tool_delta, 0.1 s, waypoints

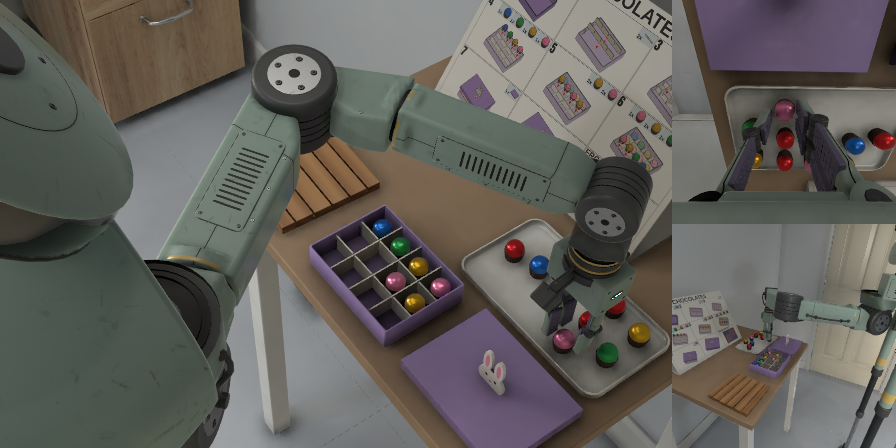R 291 1014 681, 0 100 0, -58 0 82, 31. Base. Camera 1054, 0 76 64, 100 0 0

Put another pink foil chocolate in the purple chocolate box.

R500500501500500499494 B499500500
